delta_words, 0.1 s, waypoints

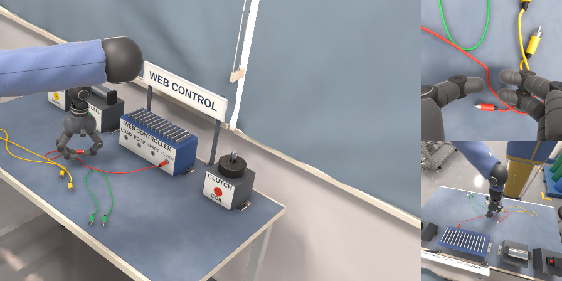R -326 1067 1518, 0 100 -1, -96 0 -30, 19, tips 0 -22 158, 15 20 160, -15 20 160. Camera 1925, 7 52 85, 99 -13 0

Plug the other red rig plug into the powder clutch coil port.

R left 3 up 2 away 10 cw 13 open 1t500500500i500500501m500500501
